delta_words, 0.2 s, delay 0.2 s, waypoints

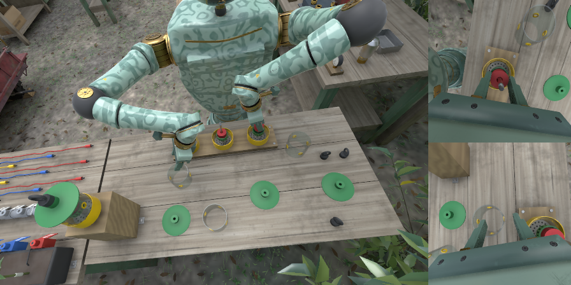R -225 647 313, -46 88 -11, -25 -1 97, 57. L 97 638 448, 26 97 2, 8 0 -100, 36. Base. Camera 1581, -11 86 50, 99 12 0

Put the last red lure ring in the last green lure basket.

R away 1 L down 22 tipaway 0 close 3 B500500500
